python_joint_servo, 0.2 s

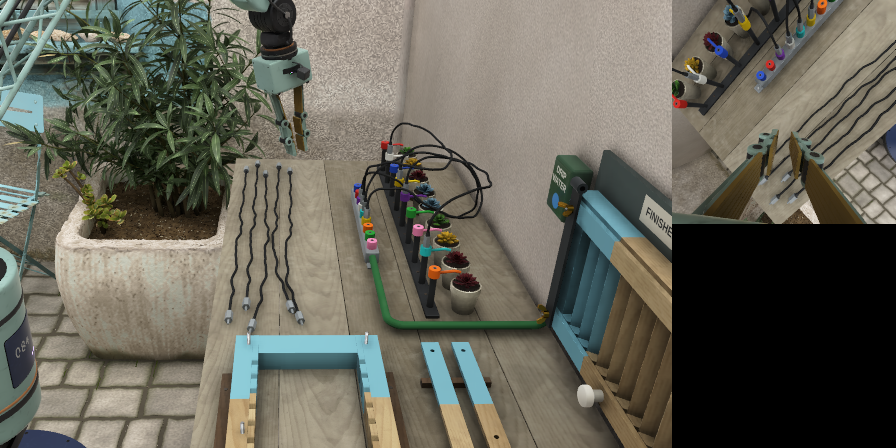R joints -38 32 98 -6 39 96, 703 501 139, 19 7 -98, -79 -58 -19, 23. Torso joints 38. Base. Camera 659 -1164 756, 9 89 -45, 100 -7 5
arm.servo_j([-0.666, 0.567, 1.706, -0.102, 0.682, 1.684])
arm.gripper.move(0.023)
torso.move(0.038)
base.move(0.000, 0.000, 0.000)

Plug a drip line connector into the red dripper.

arm.servo_j([-0.604, 0.579, 1.692, 0.273, 0.675, 1.463])
